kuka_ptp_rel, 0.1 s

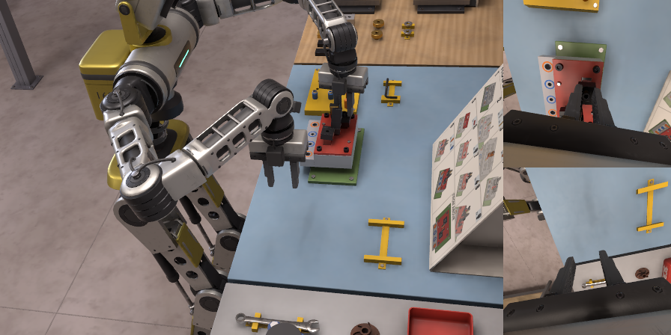R joints 97 64 -80 112 -81 104 -41, 395 -280 1079, 0 0 -100, 100 1 0, 40. L joints 96 23 -96 87 -84 88 -36, 478 77 1001, 0 1 -100, 99 -16 0, 18. Torso joints 441. Base. Camera 670 -1291 2017, -24 72 -65, 97 22 -12

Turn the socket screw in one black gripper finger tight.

L: PTP_REL {A1 0.07, A2 0.22, A3 -0.09, A4 0.44, A5 0.03, A6 -0.27, A7 9.76}
